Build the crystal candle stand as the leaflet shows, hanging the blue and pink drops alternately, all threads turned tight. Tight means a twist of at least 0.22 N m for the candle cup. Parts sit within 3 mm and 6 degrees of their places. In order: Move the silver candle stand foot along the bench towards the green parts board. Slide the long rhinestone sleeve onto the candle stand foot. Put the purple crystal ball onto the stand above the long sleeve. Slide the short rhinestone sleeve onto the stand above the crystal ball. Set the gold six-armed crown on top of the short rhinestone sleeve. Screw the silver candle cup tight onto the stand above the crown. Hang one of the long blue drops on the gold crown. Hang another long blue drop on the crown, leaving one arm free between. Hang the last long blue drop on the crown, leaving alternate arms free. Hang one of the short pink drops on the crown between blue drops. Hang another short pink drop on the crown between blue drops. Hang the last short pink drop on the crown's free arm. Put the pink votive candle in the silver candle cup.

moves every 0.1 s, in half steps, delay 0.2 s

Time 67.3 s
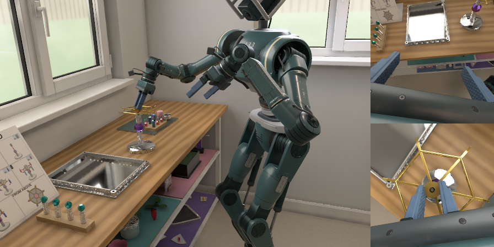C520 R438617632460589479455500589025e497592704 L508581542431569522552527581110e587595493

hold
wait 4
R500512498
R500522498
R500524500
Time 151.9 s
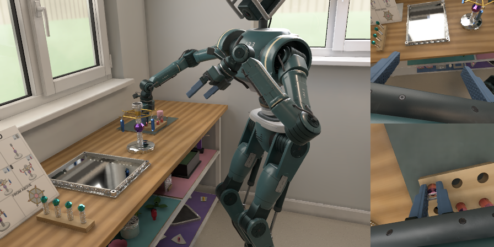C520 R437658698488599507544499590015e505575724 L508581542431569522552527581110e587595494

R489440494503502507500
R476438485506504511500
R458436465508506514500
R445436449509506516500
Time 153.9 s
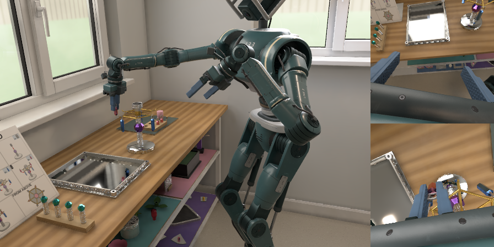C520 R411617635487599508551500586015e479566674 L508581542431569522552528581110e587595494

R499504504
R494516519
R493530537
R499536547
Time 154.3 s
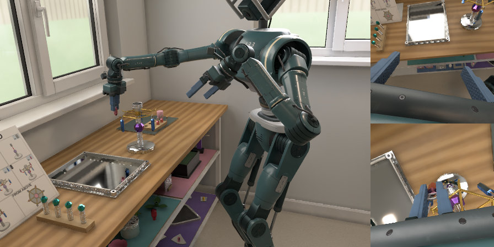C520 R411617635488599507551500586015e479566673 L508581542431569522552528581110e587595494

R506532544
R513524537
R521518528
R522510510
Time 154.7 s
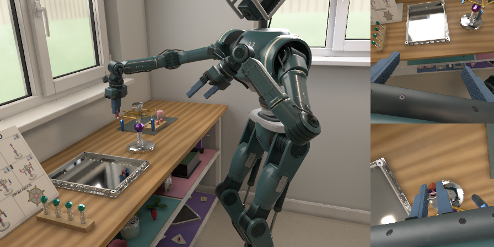C520 R411624644488599507551500586015e480569680 L508581542431569522552527581110e587595494

R523506496
R520504490
R518506491
R516508493
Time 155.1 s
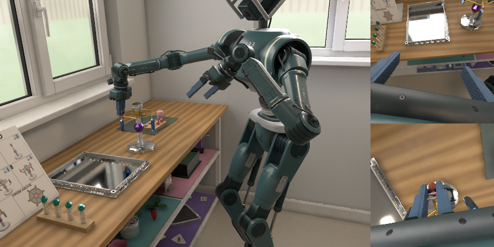C520 R415627647488599507550500586015e482571687 L508581542431569522552527581110e587595494

R514508492
R509510494
R505510497
hold
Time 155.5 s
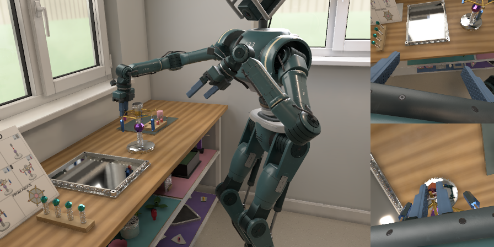C520 R419628645488599507550500586015e482573688 L508581542431569522552527581110e587595494

R500504500
hold
hold
R500504500500500500517
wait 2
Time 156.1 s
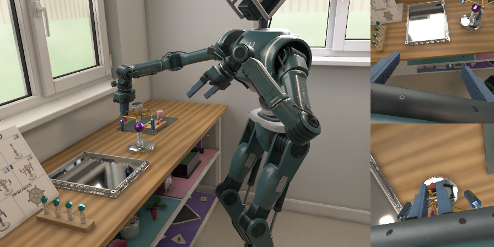C520 R419629644488599507551500586015e483573688 L508581542430569522552528581110e587595494

hold
hold
hold
hold
hold
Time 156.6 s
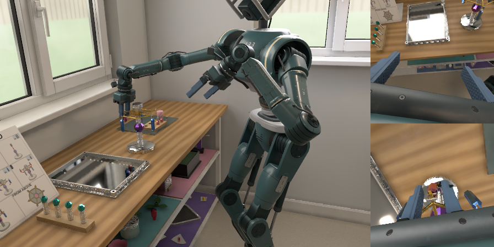C520 R419630644488599507551500586032e483573688 L508581542431569522552528581110e587595494

R500474500
R500448502
R498440508502500502500
R500450520503500505500
R505466550504502509500
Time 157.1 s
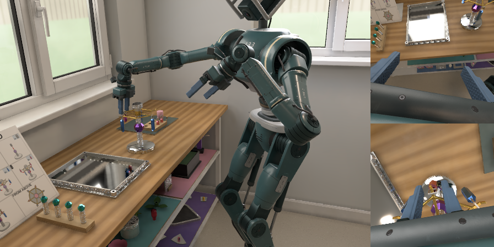C520 R419624644488599507551500586032e482571689 L508581542431569522552527581110e587595494

R511482580506502511495
R520498596508502512500
R529510601506500511500
R540522599505500507500
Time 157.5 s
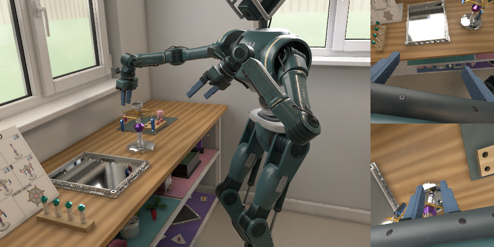C520 R421616657481597511551500586027e485568699 L508581542431569522552527581110e587595494

R547530597503500505500
R550538587502498502500
R556542582500496498500
R561548575497494493500
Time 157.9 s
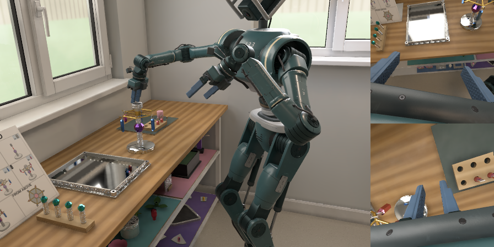C520 R430622679475596515551500586027e497567718 L508581542431569522552527581110e587595494

R566556570496494491500
R568562562494494489500
R566564551492494486500
R550558536492494486500
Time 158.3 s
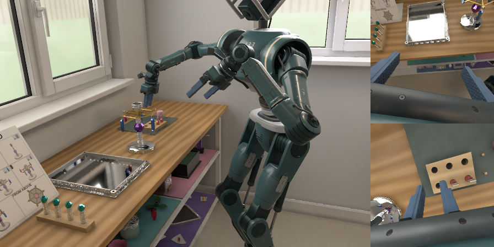C520 R442631693478597512548500588027e511565732 L508581542431569522552527581110e587595494

R533548521494494489500
R517526509
R506508503
hold
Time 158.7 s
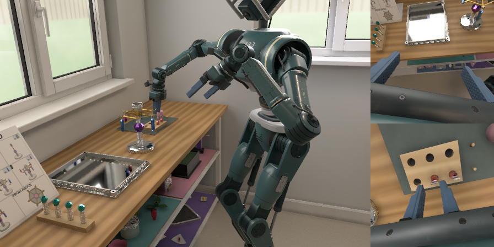C520 R454644702487599506544500590027e518563736 L508581542431569522552527581110e587595494

hold
R496524499
R494548501500500498500
R496556501
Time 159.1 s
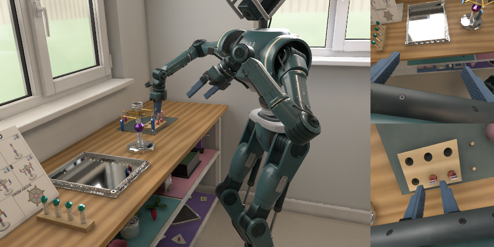C520 R454645702487599506544500590027e519563736 L508581542431569522552528581110e587595494

R496550501
R498538502
R500522500
R500510500
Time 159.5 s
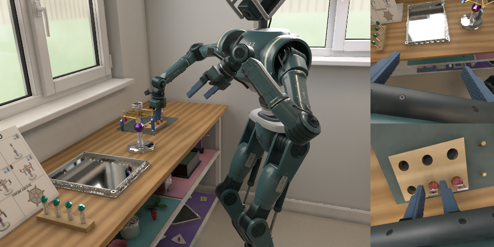C520 R453656702488599507544499590027e515568734 L508581542431569522552528581110e587595494

hold
hold
R500500500498500500473
hold
hold
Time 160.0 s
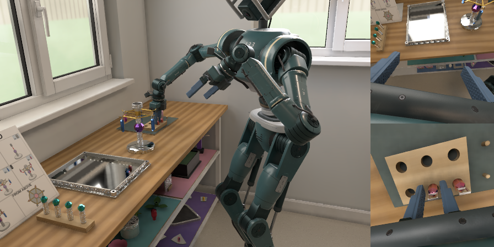C520 R453658702488599507544499590027e515569733 L508581542431569522552528581110e587595494

hold
hold
hold
hold
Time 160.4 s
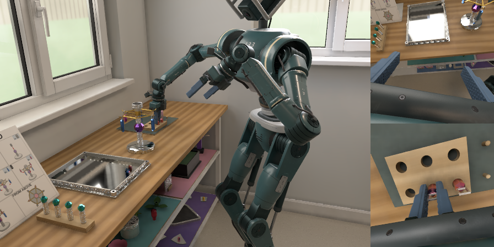C520 R453658703488599506544500590015e515569733 L508581542431569522552528581110e587595494

hold
R500476500
R498452498502498500500
R499438494502490502500
R499438484501480504500
R499436471501472504500
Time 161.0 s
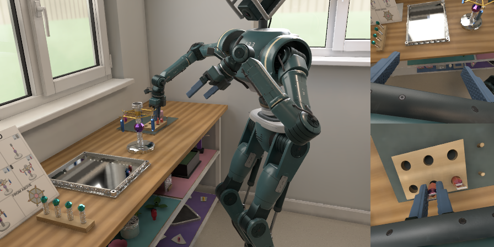C520 R453652702487599506542500591015e516567734 L508581542431569522552528581110e587595494

R500434459501466504500
R499434453501464506500
R500438449501464504500
R498442445501464504500
